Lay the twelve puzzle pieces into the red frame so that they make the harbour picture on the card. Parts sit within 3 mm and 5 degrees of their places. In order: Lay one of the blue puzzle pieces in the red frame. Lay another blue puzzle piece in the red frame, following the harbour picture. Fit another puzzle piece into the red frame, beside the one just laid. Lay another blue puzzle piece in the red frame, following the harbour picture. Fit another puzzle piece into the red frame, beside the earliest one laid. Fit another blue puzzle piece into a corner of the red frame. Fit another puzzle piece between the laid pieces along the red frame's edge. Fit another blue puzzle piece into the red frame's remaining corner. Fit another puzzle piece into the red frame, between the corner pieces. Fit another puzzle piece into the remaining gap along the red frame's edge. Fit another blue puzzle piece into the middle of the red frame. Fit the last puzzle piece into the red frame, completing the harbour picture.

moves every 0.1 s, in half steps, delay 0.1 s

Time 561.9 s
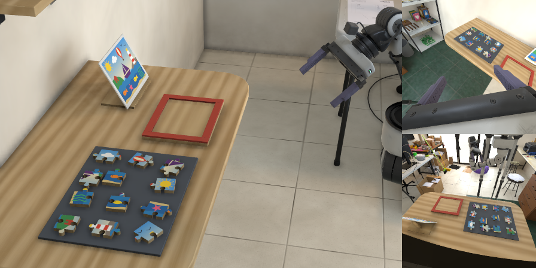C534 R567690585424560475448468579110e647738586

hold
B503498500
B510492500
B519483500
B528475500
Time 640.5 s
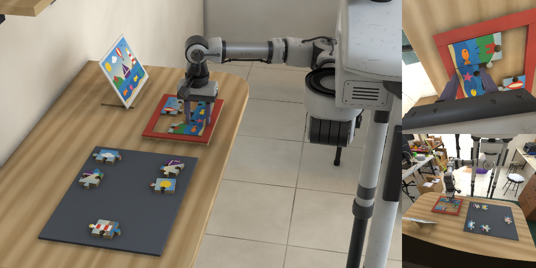C534 R495754651501600500402501522048e585700647

R500500500
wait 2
R500500500502502499510
R500500500502502499507
R500500500500500500500
hold
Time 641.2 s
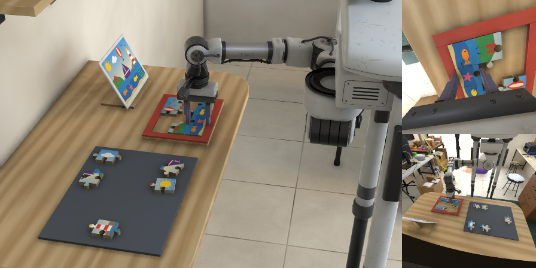C534 R495754651501600501403501523054e585700647

R500492500
R499476498
R494466478500494500500
R484468443500482500500
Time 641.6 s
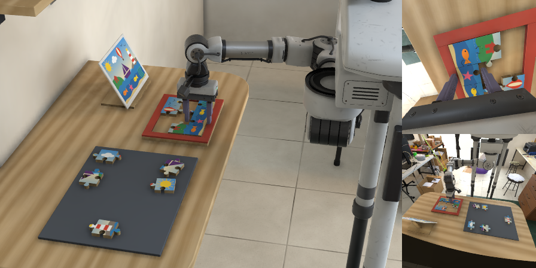C534 R495752651501600501403501523055e585699647

R473476415500462500504
R468486400500436500500
R467494392500418500500
R469498391499412503500e444508502
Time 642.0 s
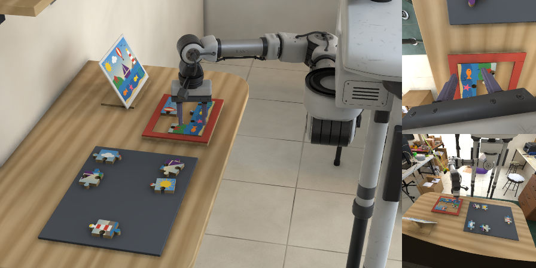C534 R490747635501600501400501495055e579696648

R467500392498412501500e436510501
R467500392498412501500e426506497
R467500392500412500500e422502495
R469500391500412500500
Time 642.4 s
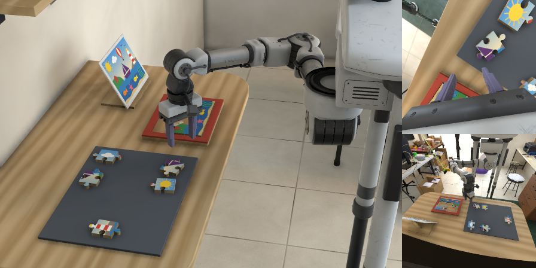C534 R483747612500600501424500435059e566697648

R468500395500416500500
R470500399498422501500
R474502413498440501500
R479504432498466501500
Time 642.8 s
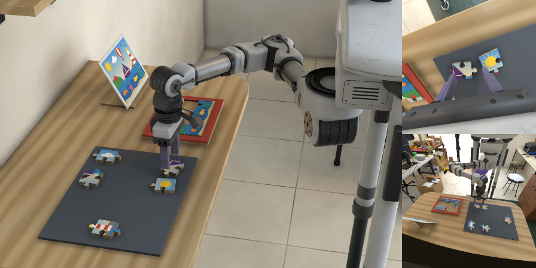C534 R476747590500600501476501403059e547697645

R485504454500486500500
R490506469
R494508483
R497508493
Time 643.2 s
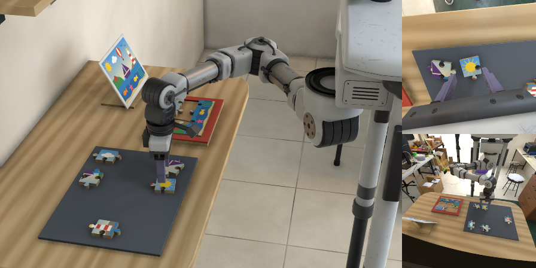C534 R473748578500600501492501400059e537697641

R499506498
hold
R501502502
hold
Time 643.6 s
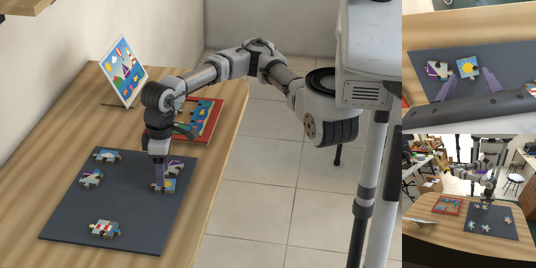C534 R472749577500600500492500400059e536697641

hold
hold
R502510499
R502522499
R501526502501498497500
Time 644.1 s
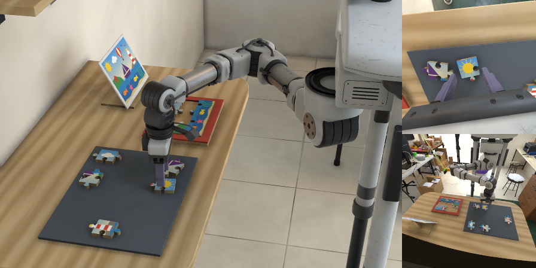C534 R472750577500600500492500400059e537698641

R501524502
R500518500500500500500
R500512500
R500506500
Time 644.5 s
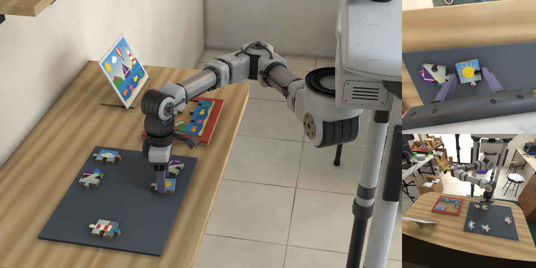C534 R472755578501600501493501400059e536700641

hold
hold
R500500500500500500460
R500500500500500500460
R500500500500500500460
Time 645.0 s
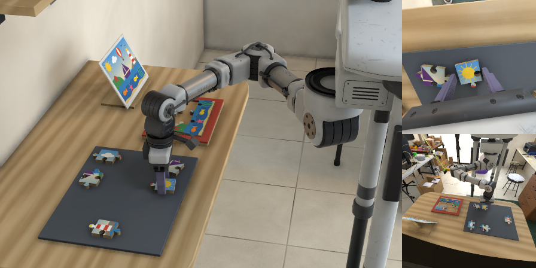C534 R472756578501600501492501400059e537700641

hold
R500500500500500500460
R500500500500500500490
R500500500500500500490
R500500500500500500490
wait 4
R500482500
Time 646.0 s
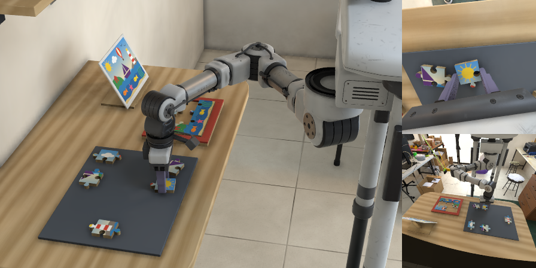C534 R472756578501600501492501400048e537700641

R501464506500504500500
R498458534500518500500e519484509
R497464563500538500500e539492517
R497476568500564500500
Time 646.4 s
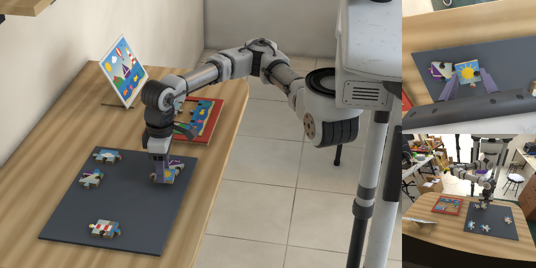C534 R472749582500600501483501401048e538698642

R498488561500582500500
R497496555499590498500
R496498553499592498500
R498500552500592500500
